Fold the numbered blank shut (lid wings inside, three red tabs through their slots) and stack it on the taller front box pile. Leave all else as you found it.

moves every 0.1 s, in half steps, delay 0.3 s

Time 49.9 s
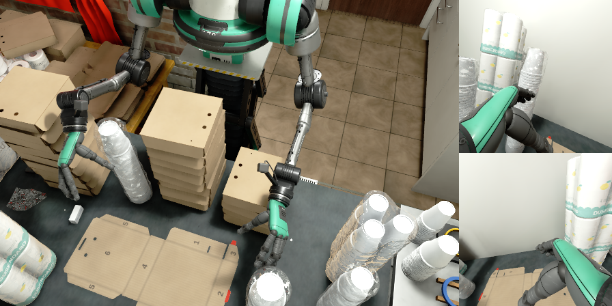C557 R409706363556568452438497422096t515488623i521606624m504606625r487607622l472604602e417716478 L513726325430550449463535586096t515512623i521394624m504394625r487393622l472396602e566719450

hold
R500470500
R500426500
R500396500
R499390502
R494400505500502500500
R486414512498508499500
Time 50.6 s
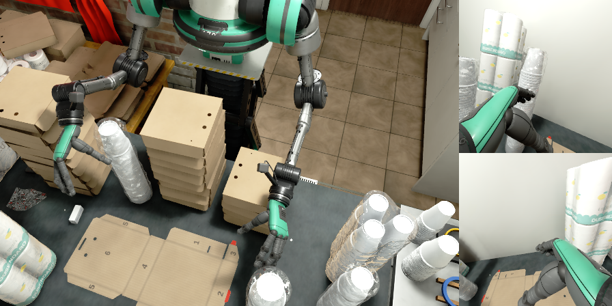C557 R409693363556568452438497422096t515488623i521606624m504606625r487607622l472604602e414713473 L513726325430550449463535586096t515512623i521394624m504394625r487393622l472396602e566719450

R479432519496518499500
R472448524492528501500
R467466531490534500500
R464476536490536500500
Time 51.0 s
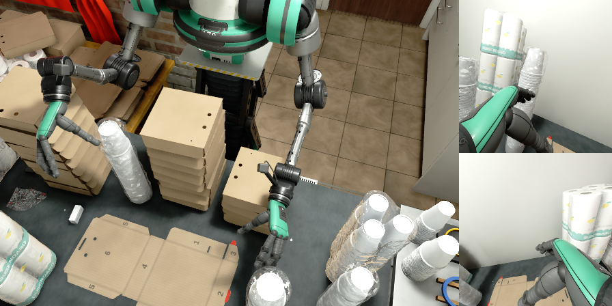C557 R407675365553567448433496426096t515488623i521606624m504606625r487607622l472604602e410707466 L513726325430550449463535586096t515512623i521394624m504394625r487393622l472396602e566719450

R461480536490538500500
R460482535490538500500
R462482534488538499500
R462482534490538500500
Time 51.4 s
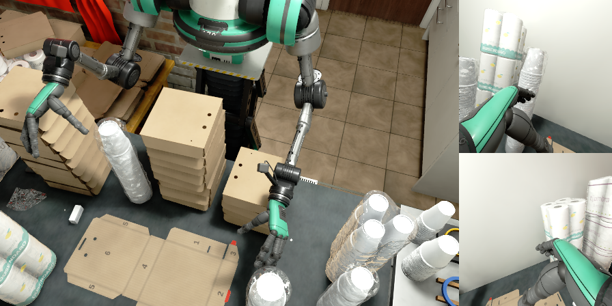C557 R398669372537563431416491447096t515488623i521606624m504606625r487607622l472604602e411710469 L513726325430550449463535586096t515512623i521394624m504394625r487393622l472396602e566719450

R462482534490538500500
R461482533490538500500
R461484533490536500500
R461484533490536500500
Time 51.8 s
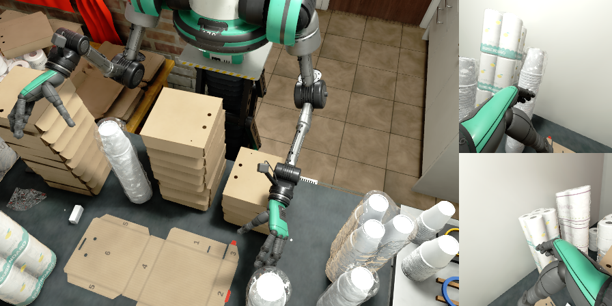C557 R389665378516556419404488473096t515488623i521606624m504606625r487607622l472604602e413712472 L513726325430550449463535586096t515512623i521394624m504394625r487393622l472396602e566719450

R461482533490538500500
R462482532490538500500
R462482532490538500500
R462482532490538500500e498496493
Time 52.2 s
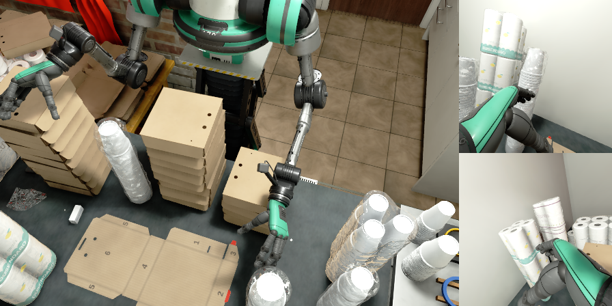C557 R380661385493550414401488500096t515488623i521606624m504606625r487607622l472604602e415713472 L513726325430550449463535586096t515512623i521394624m504394625r487393622l472396602e566719450

R462482532490538500500e492492491
R462482532490538500500e482488494
R460482530490538500500e483488490
R460482530490538500500e489488484
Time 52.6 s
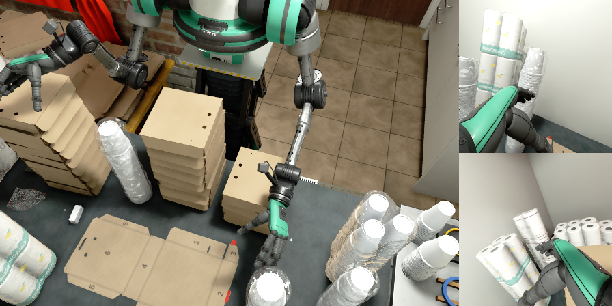C557 R371657392470544415405489529096t515488623i521606624m504606625r487607622l472604602e415712471 L513726325430550449463535586096t515512623i521394624m504394625r487393622l472396602e566719450

R460482530490538500500e493488480
R461480529490538500500e491484478
R461482529490538500500
R459482529490538500500
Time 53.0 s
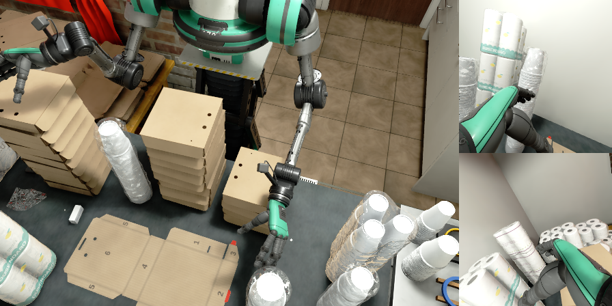C557 R361653399447538424416492554096t515488623i521606624m504606625r487607622l472604602e413710468 L513726325430550449463535586096t515512623i521394624m504394625r487393622l472396602e566719450

R459482529490538500500
R459482529490538500500
R472486521493528500500
R487492511497514500500
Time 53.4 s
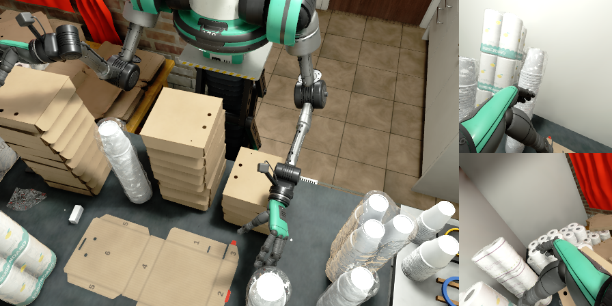C557 R352649406428533439435497576096t515488623i521606624m504606625r487607622l472604602e411705463 L513726325430550449463535586096t515512623i521394624m504394625r487393622l472396602e566719450

hold
R500500500
hold
R483500520500508500500e506502499
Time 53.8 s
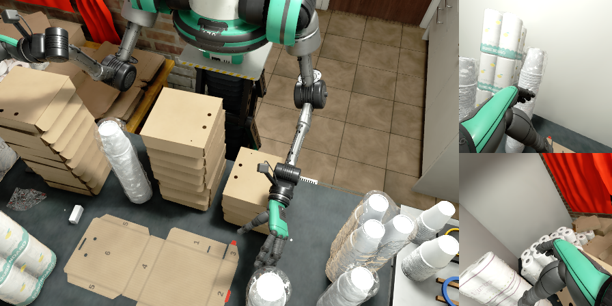C557 R348647409420531448445500584096t515488623i521606624m504606625r487607622l472604602e410703460 L513726325430550449463535586096t515512623i521394624m504394625r487393622l472396602e566719450

R455500551500520500500e504502501
R435500574500530500500
R432500582500532500500
R432498582500532500500e490494500
R431500581500534500500e490492497
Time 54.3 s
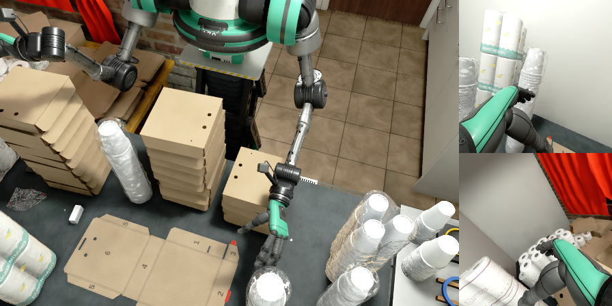C557 R341647416416531456453500588096t515488623i521606624m504606625r487607622l472604602e409703461 L513726325430550449463535586096t515512623i521394624m504394625r487393622l472396602e566719450

R432500579500534500500
R432498579500532500500
R431498581499532502500
R431498581500532500500
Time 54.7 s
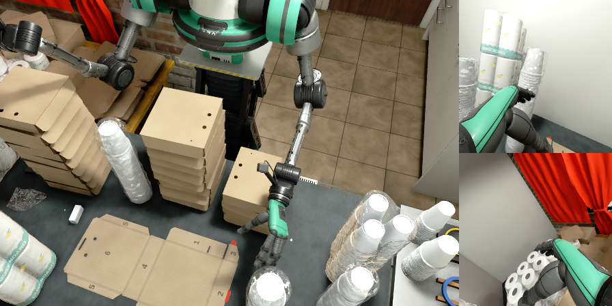C557 R326648434408531477476500597096t515488623i521606624m504606625r487607622l472604602e405701462 L513726325430550449463535586096t515512623i521394624m504394625r487393622l472396602e566719450

R449498559500526500500
R477498528
hold
hold
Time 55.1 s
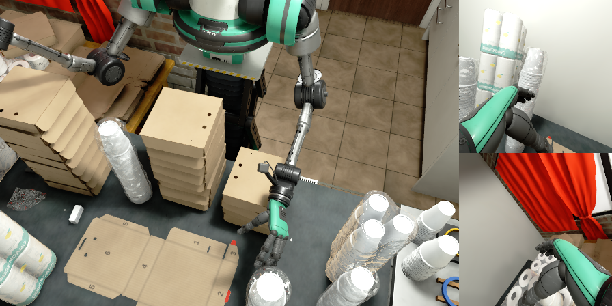C557 R311647451405531498498500600096t515488623i521606624m504606625r487607622l472604602e398697464 L513726325430550449463535586096t515512623i521394624m504394625r487393622l472396602e566719450

R502500497
hold
R496498509500502500500
R487490545500508500500
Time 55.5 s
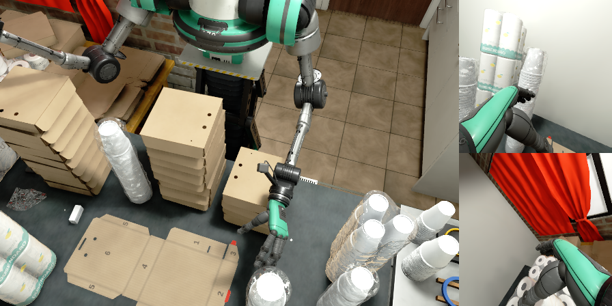C557 R310647453405531501501500600096t515488623i521606624m504606625r487607622l472604602e398697464 L513726325430550449463535586096t515512623i521394624m504394625r487393622l472396602e566719450

R478484583500516500500
R477484602500520500500e471496536
R479492603500520500500
R483500601500522500500
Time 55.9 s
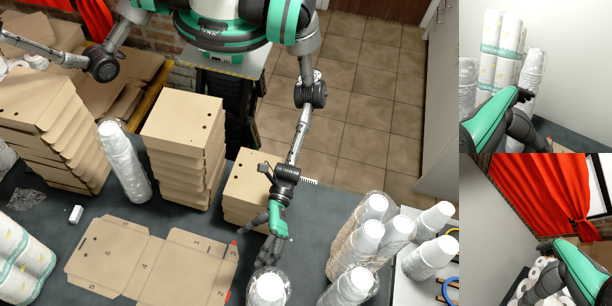C557 R308646459405531505505500600096t515488623i521606624m504606625r487607622l472604602e395696466 L513726325430550449463535586096t515512623i521394624m504394625r487393622l472396602e566719450

R488510598498524499500
R493522597498524499500
R496532596500524497500
R499538599500524497500
